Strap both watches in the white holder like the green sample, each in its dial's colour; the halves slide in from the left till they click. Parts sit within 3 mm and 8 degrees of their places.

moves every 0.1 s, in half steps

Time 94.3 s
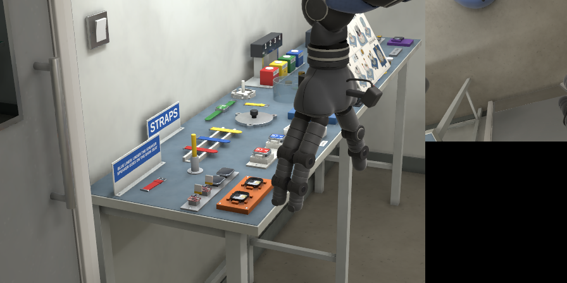C521 R540609493500600500429500430152t500408677i515590678m485590678e647520536

R500498497
B502500500
B506500499
B512499497
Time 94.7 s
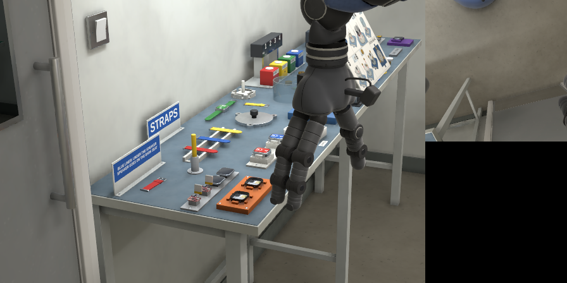C521 R539609494500600500429500430152t500408677i515590678m485590678e646520537

B519499496
B525499495
B531498494
B537498493
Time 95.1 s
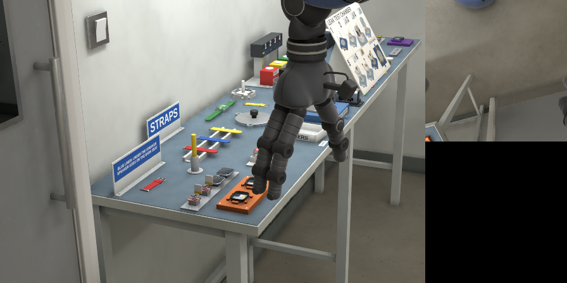C521 R533609505500600500427500431152t500408677i515590678m485590678e641520544

B542498492
B546497491
B551497491
B555497490
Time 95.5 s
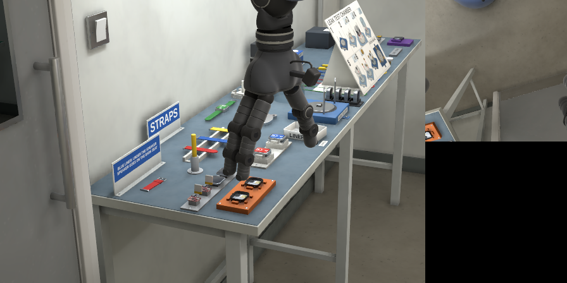C521 R521609524500600500426500433152t500408677i515590678m485590678e631520559

B557497489
B560496488
B562496488
B563496488
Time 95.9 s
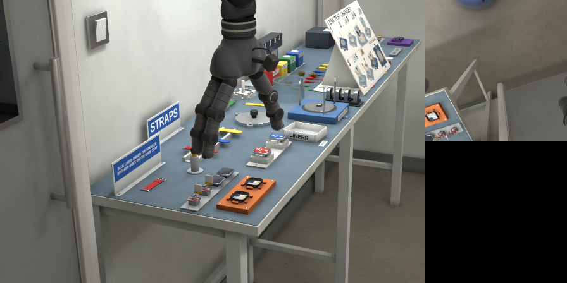C521 R508609548500600500423500436152t500408677i515590678m485590678e620520580

B563496488
B563496488
B563496488
B561496488
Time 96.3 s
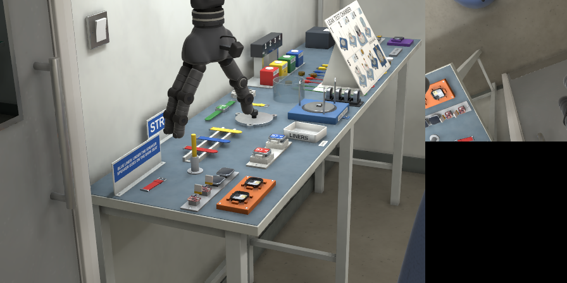C521 R495609574500600500421500438152t500408677i515590678m485590678e608520601

B558497489
B555497489
B552497490
B548497491
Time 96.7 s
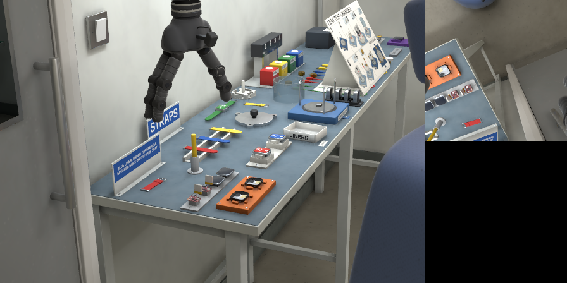C521 R486609594500600500420500441152t500408677i515590678m485590678e598520621

B544497492
B538498493
B533498494
B527499495
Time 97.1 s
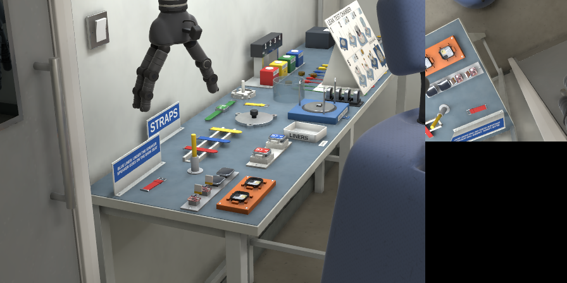C521 R478609612500600500418500442152t500408677i515590678m485590678e591520635

B521499496
B515499497
B509499498
hold
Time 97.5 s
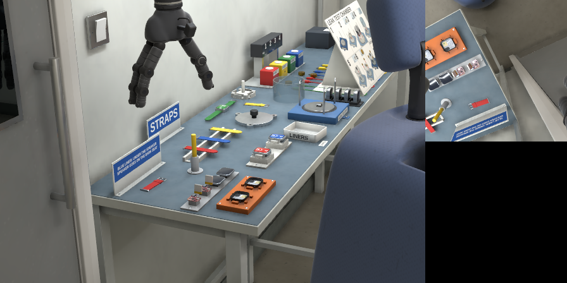C521 R475609617500600500418500443152t500408677i515590678m485590678e588520641

hold
hold
hold
hold
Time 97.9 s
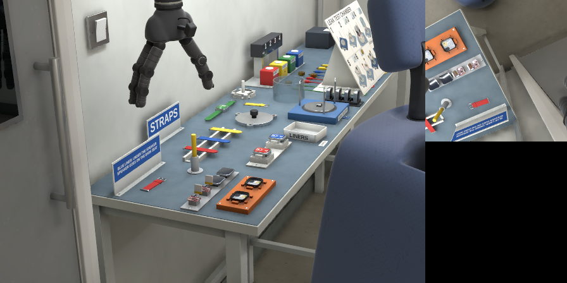C521 R475609617500600500418500443152t500408677i515590678m485590678e588520641

hold
hold
hold
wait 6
R492508509500506500500t500507500i500493500m500493500
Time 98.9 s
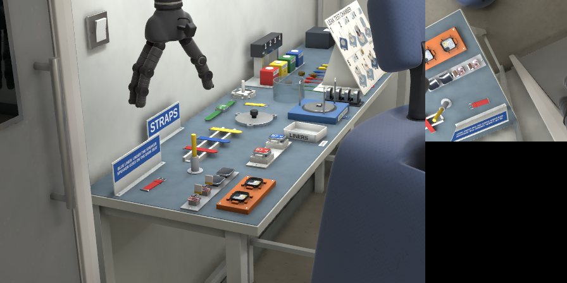C521 R475609617500600500418500443152t500408677i515590678m485590678e588520641

R485522524500512500500t500512500i500488500m500488500
R476540545500522500500t500511500i500489500m500489500
R470550558500532500500t500509499i500490499m500490499
R464558569500542500500t500507499i500489499m500489499e462538539
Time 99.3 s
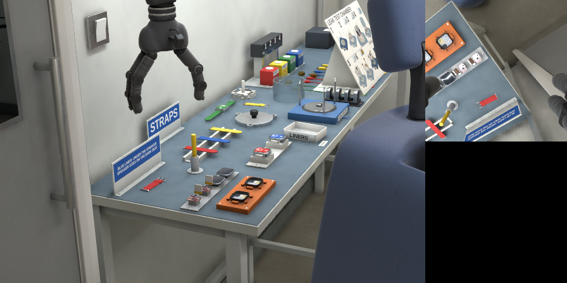C521 R471616626500600500410500456132t500421677i515576678m485576678e583525648

R463560573501548498500t500506500i500489500m500489500e466528522
R461560575503552500500t500506500i500488500m500488500e467532524
R463556576502554501500t500507500i500488500m500488500e462542539
R463558579502556501500t500508500i500488500m500488500
